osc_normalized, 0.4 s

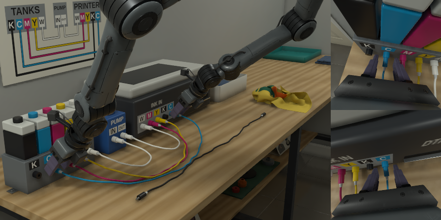R 544 -186 61, 64 0 -77, -1 -100 0, 42. L 549 413 62, 64 0 -77, 0 -100 -1, 42. Base. Camera -313 1140 570, 54 -79 -30, -82 -57 0

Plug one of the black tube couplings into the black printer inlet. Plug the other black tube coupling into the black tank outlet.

[-0.033, -0.003, 0.091, 0.000, 0.000, 0.000, 0.10, -0.035, -0.002, 0.088, 0.001, 0.000, 0.010, 0.10, 0.000, 0.000, 0.000]
